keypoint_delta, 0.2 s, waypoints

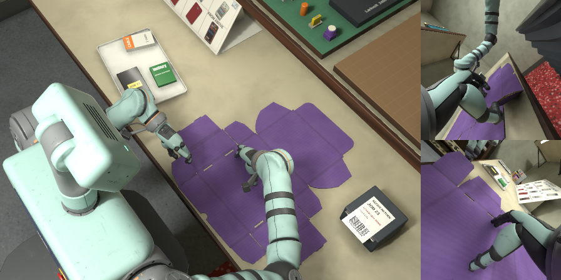R 99 1300 705, -1 100 4, -45 -4 89, 81, tips 13 -11 103, 18 89 104, 3 89 105. L -76 1259 706, 35 89 -30, -68 46 57, 20, tips 14 -18 89, 13 -63 92, 5 -37 63. Base. Camera 1312, 0 85 52, 100 0 0

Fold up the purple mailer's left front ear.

R500509500493500505504502491t507509503m500500501 L517490476518491485509490492t499499502i500500500m500500500 B500500500
